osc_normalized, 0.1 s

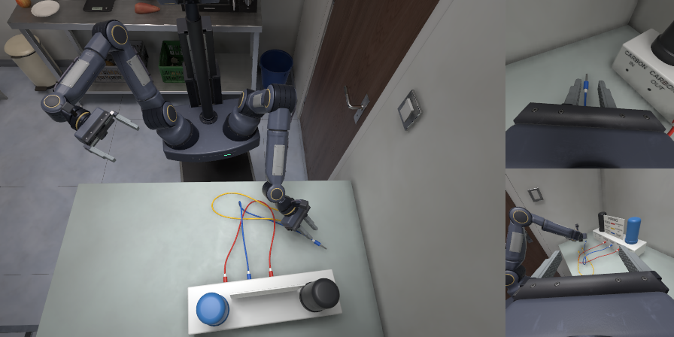R 344 -265 389, 57 80 -18, 80 -59 -8, 110. L 645 309 92, 60 57 -56, 70 -72 2, 31. Base. Camera 881 0 1130, -45 12 -88, 19 98 4

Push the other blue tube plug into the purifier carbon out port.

[0.000, 0.000, 0.000, 0.000, 0.000, 0.000, -1.00, -0.001, 0.007, -0.038, 0.000, 0.010, 0.005, 0.43, 0.000, 0.000, 0.000]
